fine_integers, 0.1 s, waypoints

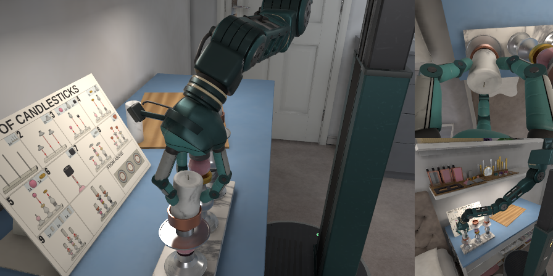R 255 592 956, 12 -2 -99, -50 -87 -4, 42, tips 0 -29 152, 26 15 152, -25 15 152. Base. Camera 112 1040 1285, 21 -87 -45, -97 -24 1
25534,59160,95578,-30211,8143,-1883,4232,0,-2875,15203,2621,1513,15208,-2544,1469,15188,0,0,0

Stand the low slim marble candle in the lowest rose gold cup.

25823,59081,95104,-30225,8152,-995,2776,0,-1723,14818,1263,717,14614,-1153,474,14589,-10,-1,3
